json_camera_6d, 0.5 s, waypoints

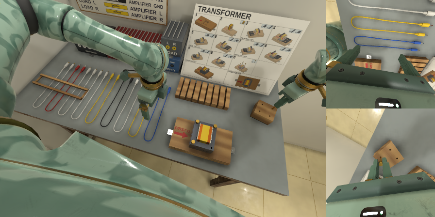R 452 -19 585, 0 50 86, -88 41 -24, 12. L -33 -17 557, 0 51 86, 42 -78 46, 110. Base. Head 25 60. Camera 577, 0 -51 -86
{"right": {"position": [0.452, -0.019, 0.585], "rotation": [0.469, 0.763, -0.446, -0.883, 0.406, -0.235], "gripper": 0.012}, "left": {"position": [-0.033, -0.017, 0.557], "rotation": [-0.909, -0.361, 0.208, 0.416, -0.784, 0.461], "gripper": 0.110}, "base": [0.000, 0.000, 0.000], "head": [0.442, 1.039]}

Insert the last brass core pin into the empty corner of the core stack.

{"right": {"position": [0.427, -0.029, 0.516], "rotation": [0.526, 0.733, -0.430, -0.850, 0.451, -0.271], "gripper": 0.007}, "left": {"position": [-0.033, -0.017, 0.556], "rotation": [-0.910, -0.360, 0.205, 0.415, -0.785, 0.461], "gripper": 0.110}, "base": [0.000, 0.000, 0.000], "head": [0.444, 1.037]}
